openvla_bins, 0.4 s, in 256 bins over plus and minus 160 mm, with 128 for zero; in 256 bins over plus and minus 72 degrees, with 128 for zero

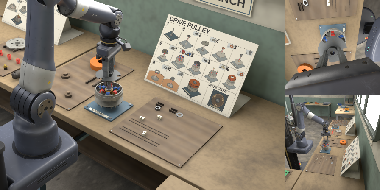R -129 -88 1687, -7 84 54, -40 47 -78, 33. Base. Camera 1000, 5 -84 -54

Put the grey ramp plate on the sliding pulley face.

130 137 126 128 126 125 53 128 128 128
